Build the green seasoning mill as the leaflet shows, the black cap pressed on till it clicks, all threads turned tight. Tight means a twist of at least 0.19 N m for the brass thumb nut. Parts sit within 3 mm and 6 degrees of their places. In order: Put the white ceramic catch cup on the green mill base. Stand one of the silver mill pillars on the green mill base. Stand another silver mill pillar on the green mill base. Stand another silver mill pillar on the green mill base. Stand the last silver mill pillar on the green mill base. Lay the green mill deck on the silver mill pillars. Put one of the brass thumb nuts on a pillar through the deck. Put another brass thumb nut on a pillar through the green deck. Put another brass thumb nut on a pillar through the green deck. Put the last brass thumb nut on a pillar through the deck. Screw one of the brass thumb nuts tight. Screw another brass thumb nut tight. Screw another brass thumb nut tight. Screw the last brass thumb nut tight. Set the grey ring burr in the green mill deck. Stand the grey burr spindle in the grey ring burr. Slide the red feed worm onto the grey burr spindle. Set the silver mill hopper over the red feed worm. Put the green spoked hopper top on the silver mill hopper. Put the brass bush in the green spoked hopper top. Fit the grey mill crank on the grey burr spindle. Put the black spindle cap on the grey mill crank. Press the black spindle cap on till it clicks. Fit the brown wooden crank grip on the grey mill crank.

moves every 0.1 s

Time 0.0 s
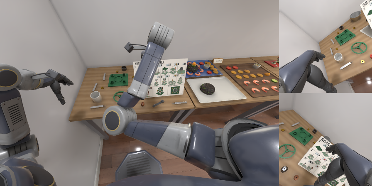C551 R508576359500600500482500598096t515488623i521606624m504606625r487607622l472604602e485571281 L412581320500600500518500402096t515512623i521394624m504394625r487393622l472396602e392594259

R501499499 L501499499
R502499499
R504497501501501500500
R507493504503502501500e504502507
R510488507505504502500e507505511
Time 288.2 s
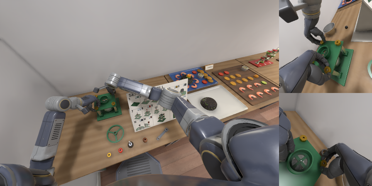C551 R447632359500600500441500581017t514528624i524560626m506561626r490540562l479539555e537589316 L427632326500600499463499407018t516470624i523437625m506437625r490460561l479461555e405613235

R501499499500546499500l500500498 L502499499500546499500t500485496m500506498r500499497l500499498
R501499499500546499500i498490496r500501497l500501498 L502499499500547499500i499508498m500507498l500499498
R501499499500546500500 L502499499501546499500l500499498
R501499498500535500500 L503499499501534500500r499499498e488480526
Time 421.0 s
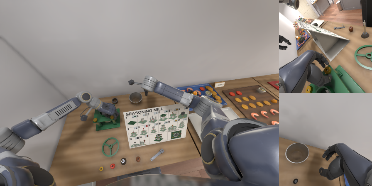C551 R514628358500600500519500598032t515523624i524570625m506570626r490540566l479539560e583593307 L452649317499600500400499496031t515476625i524431625m506431625r490460566l479461559e384581258

L501499499500455500500
L501500499501459500500e496508471
L501500499501460500500e503521470
L501499499500461500500
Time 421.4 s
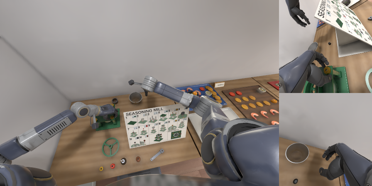C551 R514628358500600500519500598032t515523624i524570625m506570626r490540566l479539560e583593307 L452650317499600500418499443031t515476625i524431625m506431625r490460566l479461559e382585244

L501499500500460500500
L500500500501457500500e533552471
L500500500501454501500
L499499500500452501500
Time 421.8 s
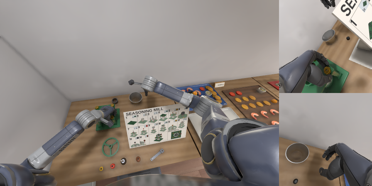C551 R514628358500600500519500598032t515523624i524570625m506570626r490540566l479539560e583593307 L452649318500600500467500406031t515476625i524431625m506431625r490460566l479461559e395605232

L499499500500453501500
L500501499500469501500
L500501498500488501500
hold
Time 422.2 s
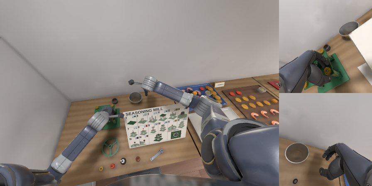C551 R514628358500600500519500598032t515523624i524570625m506570626r490540566l479539560e582593307 L451649318500600501522501402031t515476625i524431625m506431625r490460566l479461559e410617231

hold
L499501498t500495500i500504500m500504500
L499502499499501500500t500494500i500505500m500505500
Lt500494500i500506500m500505500
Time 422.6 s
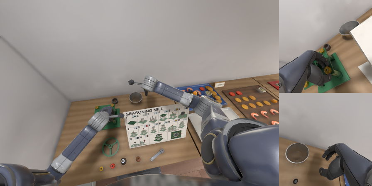C551 R514628358500600500519500598032t515523624i524570625m506570626r490540566l479539560e582593307 L451649318500600500521500402024t515473625i524434626m506434625r490460566l479461559e410617231

L500501499t500494500i500506500m500505500
Lt500500499i500506500m500505500
L499501499500502500500i500501500m500505500
L499501499500508500500t500492498i499503499m500502499
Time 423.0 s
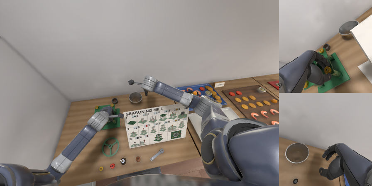C551 R514628358500600500519500598032t515523624i524570625m506570626r490540566l479539560e582593307 L451649318500600500520500402020t515473625i525438626m506438626r490460566l479461559e409616231

L500500498500517500500t501484497i498505498m500503498r500500497l500500498
L500500498500531500500t501479495i498508497m500505497
L500501498499543500500t501482495m500506497r500500497l501500497
L500501499499546499500i499510497m500508497r500500497
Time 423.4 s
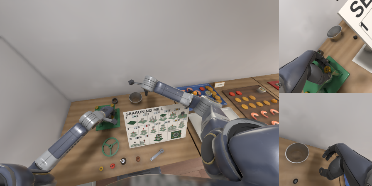C551 R514628358500600500519500598032t515523624i524570625m506570626r490540566l479539560e582593307 L451650318499600499476499403017t516469625i524437626m506437625r490460563l479461557e394605233

L500501499500544499500t500484495r500500497l501499498
L501501499500542499500l500500498e470447532
L501500499500540500500r500500497l500500498
L500500499500540500500e494475530
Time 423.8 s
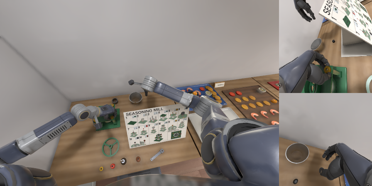C551 R514628358500600500519500598032t515523624i524570625m506570626r490540566l479539560e583593307 L451650318499600499423499436017t516469625i524437626m507437625r490460560l479460554e381583245

L500500499499541499500r500499497l500499498
L501500498499543499500
L501500498500546499500
L501500498500548499500r499499499l500499498e517499541
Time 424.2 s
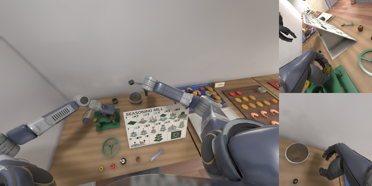C551 R514628358500600500519500598032t515523624i524570625m506570626r490540566l479539560e582593307 L451650318499600500400499495017t515469625i525437626m507437625r490459557l479459552e384581258

L501500498500549500500
L501500498500550500500e525492547
L501500498500550500500r500499499
L500500498500549500500e530489542
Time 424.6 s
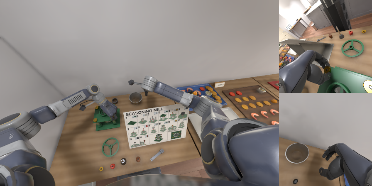C552 R514628358500600500519500598032t515523624i524570625m506570626r490540566l479539560e582593307 L451650317500600500424500564017t515470625i524438626m507437625r490458557l478459551e393578277

L500500498500549500500
L500500498500549500500e532490533
L500500498499549500500
L500500498499547500500e528487524
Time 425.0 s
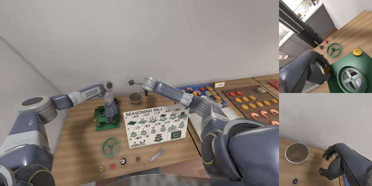C552 R514628358500600500519500598032t515523624i524570625m506570626r490540566l479539560e582593306 L451650317500600500487500599017t515470625i524438626m507438625r490458556l478459551e406574291

L500500498500530500500
L499500498500511500500
hold
hold
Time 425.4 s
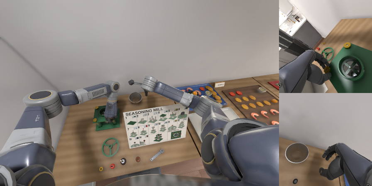C552 R514628358500600500519500598032t515523624i524570625m506570626r490540566l479539560e582593307 L451650317500600500515500599017t516470625i524438626m507438625r490458556l478459551e409571295

L499499498t500486496i498507498m499506497
Lt500495499i499503499m500502499
Lt500501500i500499500m500499500
L500498498500498500500t500502500i500498500m501498500
L500498498500491500500t500503500i500497500m500497500
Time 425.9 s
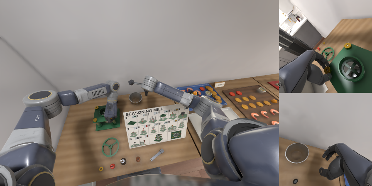C552 R514628358500600500519500598032t515523624i524570625m506570626r490540566l479539560e582593307 L451649317500600499512501599022t515473625i524436626m507436625r490458556l478459551e409571294

L500499498500482500500t500503500i500496500m500496500
L500500499501469500500t500504499i500494500m500495500r500502503l501502502
L500500499501457500500i500496500m500496500r500502506l500502505e477509480
L499500499500452500500t500501500r500502506
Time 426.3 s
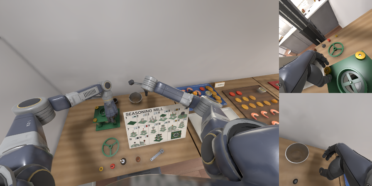C552 R514628358500600500519500598032t515523624i524570625m506570626r490540566l479539560e582593307 L451650317499600500461500592031t515477624i524431626m507431625r490460560l478461554e402574288

L499499499500451500500r500500503
L500499499501451500500t500499500r500500502l501500502e471511464
L501499498501452500500r500500502
L501500498500452500500l501500502e476509458
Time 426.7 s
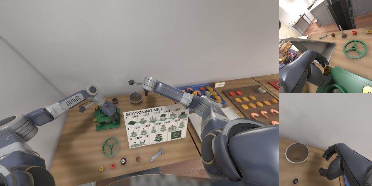C552 R514628358500600500519500598032t515523624i524570625m506570626r490540566l479539560e583593307 L451649317499600500413499550030t515476624i524431626m506431626r490460563l479461556e390579272

L500500499500451500500r500500502l500500502
L500499499500451500500r500500502e481503458
L501499499500452500500r500500502l500500502
L500499500501455500500
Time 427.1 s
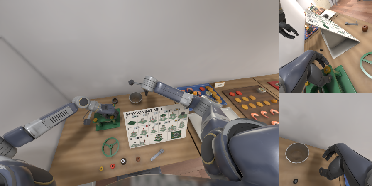C551 R514628358500600500519500598032t515523624i524570625m506570626r490540566l479539560e583593307 L451650317499600499405499470030t515476624i524431626m506431626r490460566l478461559e382581254

L501500499501458500500e496508470
L501500499500460500500e502518472
L502499499500461500500
L501499499500461500500e518538472
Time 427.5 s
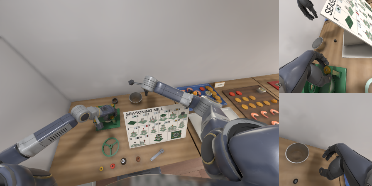C551 R514628358500600500519500598032t515523624i524570625m506570626r490540566l479539560e583593307 L452650317500600499433499426030t515476624i524431626m506431626r490460566l478461559e383587241

L500500500500458500500
L499500501500454501500
L499499500500451501500
L499499500500453501500
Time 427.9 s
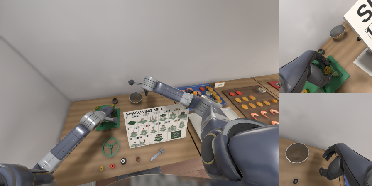C551 R514628358500600500519500598032t515523624i524570625m506570626r490540566l479539560e582593307 L452649318501600500503500400030t515476624i524430626m506431626r490460566l478461559e400610231

L500500499500469501500
L500501498500488502500
hold
hold
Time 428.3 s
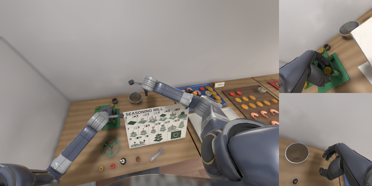C551 R514628358500600500519500598032t515523624i524570625m506570626r490540566l479539560e582593307 L451649318500600500521500402030t515476624i524430626m506431626r490460566l478461559e410616231

hold
hold
L501501499t500495500i500506500m500505500
L501501500
Li500506500m500506500
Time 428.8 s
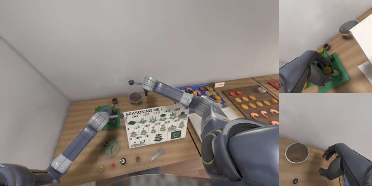C551 R514628358500600500519500598032t515523624i524570625m506570626r490540566l479539560e582593307 L451650318500600500521500402023t515473624i524435626m506434626r490460566l478461559e410616231

L500500500500501499500t500501500i500507500m500506500
Lt500501500i500506500m500506500
L500500499500502500500i499507500m500501500
L500500498500508500500t500494499i499503499m500502499
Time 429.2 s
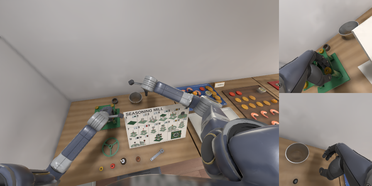C551 R514628358500600500519500598032t515523624i524570625m506570626r490540566l479539560e582593307 L451650318500600500519500402020t515474625i524440626m507439626r490460566l478461559e409616231

L500500498500517500500t501488497i499504498m500504498r500500498l500500498
L500501498500531500500t501482496i498507497m499507497r500500497l501500497
L500501498500542500500t501483496i498508497
L500501498500545500500i498509497m499508497r500500497l501499497
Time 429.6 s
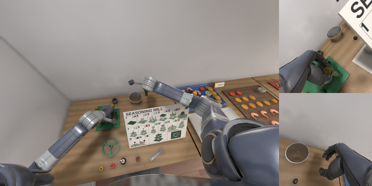C551 R514628358500600500519500598032t515523624i524570625m506570626r490540566l479539560e582593307 L451650318500600500485500401018t516472624i524439626m506439625r490460564l479461557e394604233

L500501499499543499500i499510497r500500497e459446528
L500501499499540499500l500500498
L500501499500538500500r500500497l500500498
L500500499500538500500e493474529
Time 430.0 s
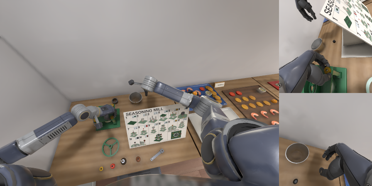C551 R514628358500600500519500598032t515523624i524570625m506570626r490540566l479539560e582593307 L452650318500600499425499434017t516471625i524440626m506439625r490460560l479460554e381583245

L500500499500540500500t499484495r500499497l500499498
L500500499500542499500
L500500499500545499500
L500500499500548499500r500499498l500499498e517500540
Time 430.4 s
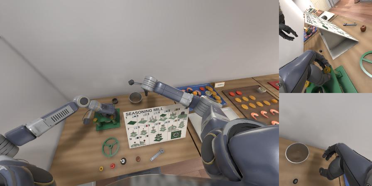C551 R514628358500600500519500598032t515523624i524570625m506570626r490540566l479539560e582593307 L452650318500600500400500491017t515471624i525439626m506439626r490459558l478459552e383581257

L500500499500550500500
L501500499500550500500e524492547
L501500499500550500500r499498499
L500500499500550500500e530490543
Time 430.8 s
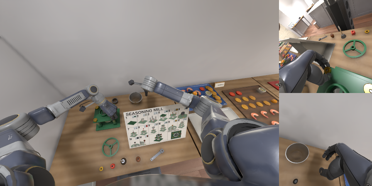C551 R514628358500600500519500598032t515523624i524570625m506570626r490540566l479539560e582593307 L452650318501600500415501553017t515471624i525440626m506439626r490459556l478458551e392579276

L500500499500550501500
L501500499500550501500e533489535
L501500499500550500500
L500500499500549500500e529488525
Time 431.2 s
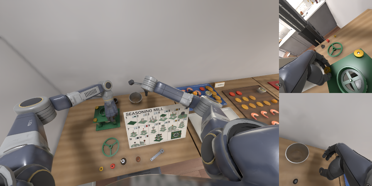C552 R514628358500600500519500598032t515523624i524570625m506570626r490540566l479539560e582593307 L452650318501600500474500596017t516471624i525439626m506439626r490457556l478458551e405574290

L500500499500535501500
L500500499500515501500t497485496i498511496
L499500499500504501500
Lt495485496m501507497
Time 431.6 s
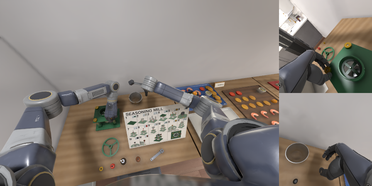C551 R514628358500600500519500598032t515523624i524570625m506570626r490540566l479539560e582593307 L452650318501600499514501599017t518471624i525439626m505440625r490457556l478458551e410571295

Lt495487496i498510497m500506497
Lt498494499i499505499m500503499
Lt501500500i500499500m499500500
L499499499501500501500t500502500i500498500m500498500
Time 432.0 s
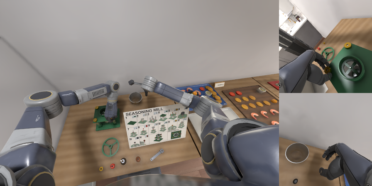C551 R514628358500600500519500598032t515523624i524570625m506570626r490540566l479539560e582593307 L451650318500600500514500599019t518472625i525437626m505439626r490457556l478458551e410571295

Lt500503500i500497500m500497500
L499499499500494501500t500504500i500497500m500496500
L500499499500486500500t499505499i500493499m500493499r500501502l500501501
L500500498500474500500t498502500i499494499m501493499r500502506l501502505
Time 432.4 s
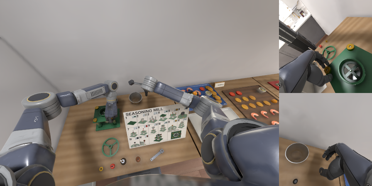C552 R514628358500600500519500598032t515523624i524570625m506570626r490540566l479539560e582593307 L451650318499600500499500600029t517476624i525432626m505433625r490458557l478459551e408572293

L500500498501462500500i499496500m501496500r500501504l500501504e480508483
L500500499501456500500i499499500m501499500r500503504l500500505
L500499499501454499500t499499500i500501500r500502504l500501504e473510473
L500499498500454499500m500501500l501501504
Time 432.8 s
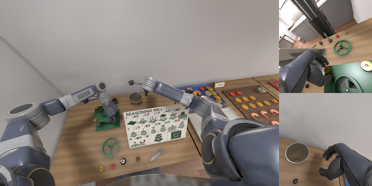C552 R514628358500600500519500598032t515523624i524570625m506570626r490540566l479539560e582593307 L451650318499600500437499578031t516476625i524430626m506430625r490461563l478461557e398576283

L500499498500454500500e473510464
L500499499501454500500r500500502
L500500499501454500500r500499501e478508460
L501500499500454500500r500499501
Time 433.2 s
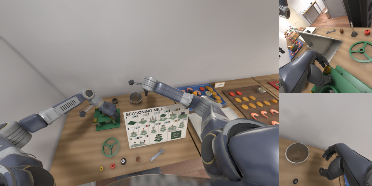C552 R514628358500600500519500598032t515523624i524570625m506570626r490540566l479539560e583593307 L451650318499600500404499527030t515476625i524431626m506431625r490461565l479461559e387580266

L501499499500455499500r500499501e484503463
L501499499501469499500
L500499499501487500500
L501499499500497500500
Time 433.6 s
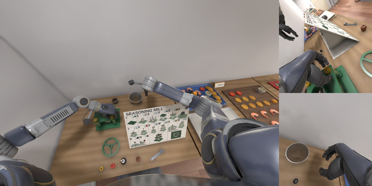C551 R514628358500600500519500598032t515523624i524570625m506570626r490540566l479539560e583593307 L452650318499600501402500481030t515476625i524431626m506431625r490460566l479461559e382581255

hold
Lt500498500i500503500m500502500
L501500499t500494500i500506500m500505500
Li500506500m500505500
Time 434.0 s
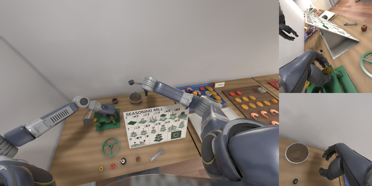C552 R514628358500600500519500598032t515523624i524570625m506570626r490540566l479539560e582593307 L452650318500600500402500481024t515473625i524434626m506434625r490460566l479461559e382581254

L501501499500501500500t500495500i500506500m500505500
Lt500500499i500506500m500505500
Li500501500m500505500
Lm500506500
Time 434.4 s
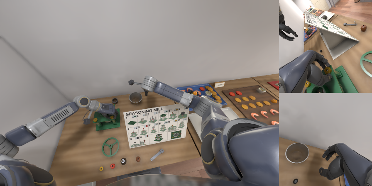C551 R514628358500600500519500598032t515523624i524570625m506570626r490540566l479539560e582593307 L452650318500600500402500482020t515474624i524438626m506439626r490460566l479461559e383581255

L500500499500506500500t500493499i499504499m500501499
L499500499500514500500t501486497i499507498m500503498r500500497l500500498
L500500499499525500500t501486497i499508498l501500497
L500500499499537500500t500487497m500505498r500500497e515496536
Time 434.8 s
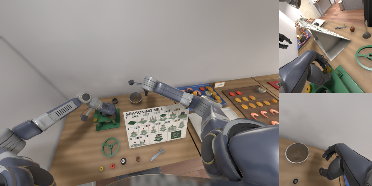C551 R514628358500600500519500598032t515523624i524570625m506570626r490540566l479539560e583593307 L452650318500600500401500510018t518471624i524438626m506439625r490460563l479461557e385582260

L501500499500544500500t499487496i498509497m500505497r500500497l501499497
L501500498500545500500t497485496i498510497r500500497e523491543
L500500497500545500500t495485495i498511496m500505497l500500498
L499500498501545500500t493485495m500504498r500499497l500500498
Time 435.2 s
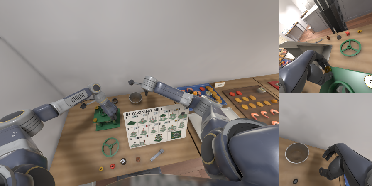C552 R514628358500600500519500598032t515523624i524570625m506570626r490540566l479539560e582593307 L452650318500600500429500570016t521470624i524438626m506440624r490460560l479460554e393578277

L500500498500545500500t492485495l500500498e529489535
L500500499500545501500t491485496i499510497r500499497l500499498
L500500499500545501500
L500499499500545500500t489486496m500505499r500499498l500499498e527488524
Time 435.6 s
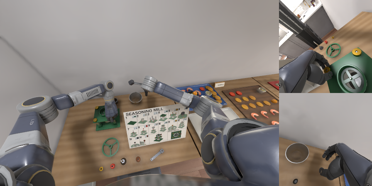C552 R514628358500600500519500598032t515523624i524570625m506570626r490540566l479539560e582593307 L452650317500600500488500599016t521470624i524439626m506439624r490459557l478459552e405574290

L501499500500532499500
L500500500500514500500
Lt489487495m501507497r499499499l500499500
hold
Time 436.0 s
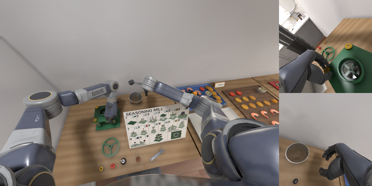C551 R514628358500600500519500598032t515523624i524570625m506570626r490540566l479539560e583593307 L451650318499600499509501600015t521469624i524440625m506438625r490458556l478458551e410571294

Lt493489496i499507497m500507497
Lt495495499i499503499m500503499
L502499499t500500501i500499500m499500500r501501500l500501500
Lt500502500i500498500m500498500
Lt499503500i500497500m500497500
L501499499501499500500t499504500i500497500m500496500
